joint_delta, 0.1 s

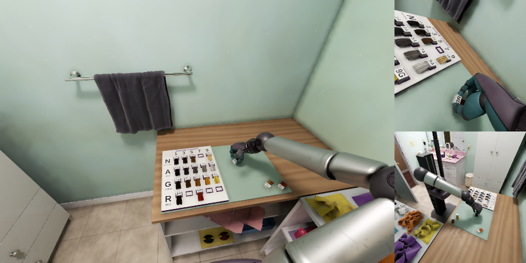R joints 70 49 70 103 -42 30 -14, 556 -93 37, 0 0 -100, 91 42 0, 8, tips 15 31 124, 15 64 125, 7 44 68, -9 40 60, -21 39 55. Torso joints 519. Base. Camera 29 145 639, 79 -6 -61, -7 -100 0

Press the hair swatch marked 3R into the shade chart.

R502387500544525473624492t501514496i502485495m500500498r500500498l500500498
